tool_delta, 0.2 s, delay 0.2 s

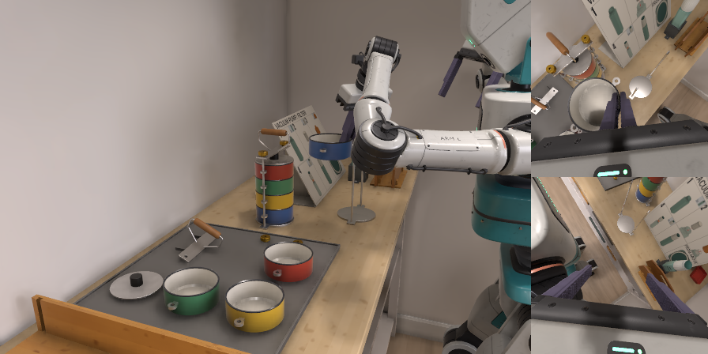R 587 177 1336, -39 92 -4, -46 -15 88, 128. L 210 260 1141, -21 89 41, 90 0 44, 6. Base. Camera 1376, -1 30 95, 100 2 0

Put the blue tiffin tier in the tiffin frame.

R500499500500500500500 L509601487500501501494
